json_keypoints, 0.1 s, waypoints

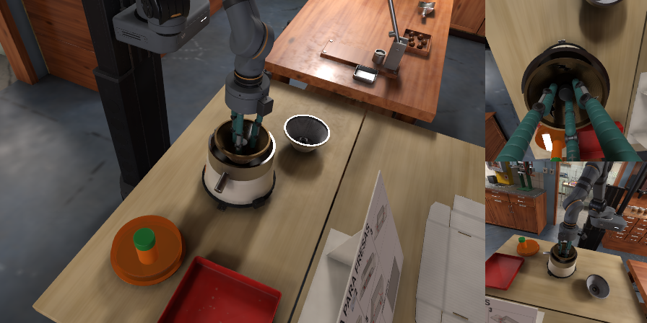R 491 -284 157, 1 -1 -100, 81 59 0, 39. Camera 738 -919 835, -24 63 -74, 90 42 7
{"arm": {"points": [490.2, -283.0, 277.4, 467.2, -301.5, 157.3, 515.1, -266.4, 157.4]}}

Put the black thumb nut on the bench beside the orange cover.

{"arm": {"points": [489.6, -283.3, 278.4, 460.9, -283.0, 158.2, 520.2, -285.8, 158.7]}}
